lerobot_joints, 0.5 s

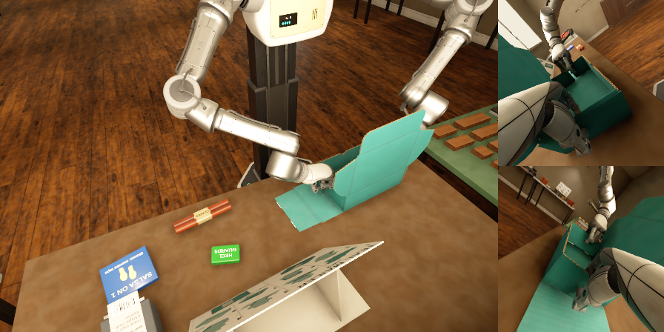R joints 42 49 -72 96 105 -27 -60, 544 -113 832, 5 27 -96, 11 96 27, 0, tips 18 42 122, 20 57 124, 6 49 67, -11 47 60. L joints 61 52 -99 102 92 -16 -34, 542 137 847, 2 -7 -100, -12 99 -7, 16, tips 16 -29 122, 19 -68 120, 7 -54 71, -11 -47 60. Torso joints 868. Base. Camera 1080 -537 1595, -68 21 -70, 36 93 -8
{"right_j1.pos": 42.3, "right_j2.pos": 48.5, "right_j3.pos": -72.3, "right_j4.pos": 95.6, "right_j5.pos": 105.0, "right_j6.pos": -27.1, "right_j7.pos": -59.9, "right_grip.pos": 0, "right_thumb_x.pos": 18.2, "right_thumb_y.pos": 41.8, "right_thumb_z.pos": 122.0, "right_index_x.pos": 19.8, "right_index_y.pos": 57.2, "right_index_z.pos": 124.1, "right_middle_x.pos": 6.4, "right_middle_y.pos": 49.3, "right_middle_z.pos": 66.9, "right_ring_x.pos": -10.8, "right_ring_y.pos": 46.8, "right_ring_z.pos": 59.6, "left_j1.pos": 61.3, "left_j2.pos": 51.8, "left_j3.pos": -99.0, "left_j4.pos": 102.1, "left_j5.pos": 91.8, "left_j6.pos": -16.3, "left_j7.pos": -34.1, "left_grip.pos": 15, "left_thumb_x.pos": 16.1, "left_thumb_y.pos": -28.9, "left_thumb_z.pos": 122.0, "left_index_x.pos": 18.9, "left_index_y.pos": -67.6, "left_index_z.pos": 120.3, "left_middle_x.pos": 6.5, "left_middle_y.pos": -54.3, "left_middle_z.pos": 71.4, "left_ring_x.pos": -11.1, "left_ring_y.pos": -47.1, "left_ring_z.pos": 59.5, "t1.pos": 867.6, "forward.pos": 0.0, "left.pos": 0.0, "turn_left.pos": 0.0}

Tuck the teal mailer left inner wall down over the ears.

{"right_j1.pos": 42.0, "right_j2.pos": 47.7, "right_j3.pos": -72.5, "right_j4.pos": 94.0, "right_j5.pos": 105.4, "right_j6.pos": -27.8, "right_j7.pos": -60.2, "right_grip.pos": 0, "right_thumb_x.pos": 19.2, "right_thumb_y.pos": 51.5, "right_thumb_z.pos": 119.3, "right_index_x.pos": 21.8, "right_index_y.pos": 47.7, "right_index_z.pos": 118.9, "right_middle_x.pos": 7.1, "right_middle_y.pos": 47.9, "right_middle_z.pos": 68.0, "right_ring_x.pos": -10.7, "right_ring_y.pos": 46.1, "right_ring_z.pos": 59.9, "left_j1.pos": 42.8, "left_j2.pos": 53.8, "left_j3.pos": -70.7, "left_j4.pos": 96.4, "left_j5.pos": 120.8, "left_j6.pos": -29.5, "left_j7.pos": -72.4, "left_grip.pos": 16, "left_thumb_x.pos": 16.3, "left_thumb_y.pos": -28.5, "left_thumb_z.pos": 121.8, "left_index_x.pos": 17.8, "left_index_y.pos": -68.8, "left_index_z.pos": 120.2, "left_middle_x.pos": 6.5, "left_middle_y.pos": -51.7, "left_middle_z.pos": 71.5, "left_ring_x.pos": -11.1, "left_ring_y.pos": -47.0, "left_ring_z.pos": 59.6, "t1.pos": 867.3, "forward.pos": -0.1, "left.pos": 0.0, "turn_left.pos": 0.0}
